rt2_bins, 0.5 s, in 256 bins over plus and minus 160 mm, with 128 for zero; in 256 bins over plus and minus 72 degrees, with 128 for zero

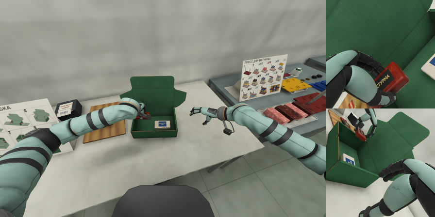R 470 -187 940, 20 28 -94, 54 77 34, 70, tips 12 -3 105, 18 80 106, 3 81 105. L 510 115 923, 6 -1 -100, -100 6 -6, 41, tips 13 -13 104, 18 -67 105, 3 -67 105. Base. Head 0 43. Camera 121 -1 1409, 67 0 -74, 0 -100 0

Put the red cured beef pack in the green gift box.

0 128 128 128 128 128 128 32 128 128 128 128 128 128 128 128 128 128 119 59 128 127 135 172 127 135 129 128 124 129 128 125 129 128 128 128 128 128
